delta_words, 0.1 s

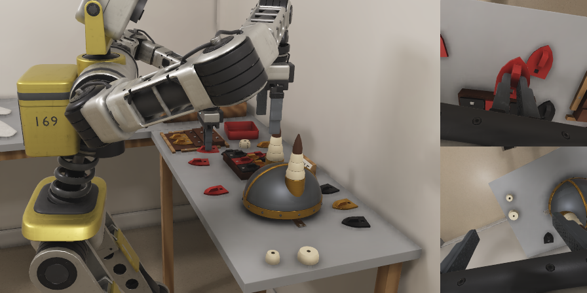R 104 317 967, 0 100 0, -13 0 99, 110. L -26 570 1450, 0 100 -1, -23 1 97, 11. Base. Camera 651, 1 37 93, 100 -2 0

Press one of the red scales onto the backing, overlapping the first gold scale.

R right 0 L left 14 up 1 away 52 ccw 1 tipleft 1 close 11 B500500500
